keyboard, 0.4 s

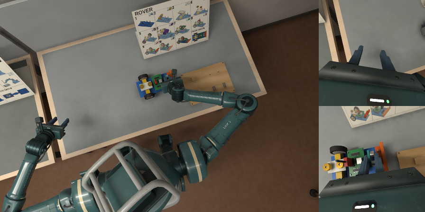R 49 1114 350, -21 77 60, 95 0 32, 16. L -489 1035 107, 7 79 61, 99 1 -13, 50. Base. Camera 2008, 0 99 17, 100 0 0

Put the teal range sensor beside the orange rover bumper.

R> a2 f5 w2 e1 x16
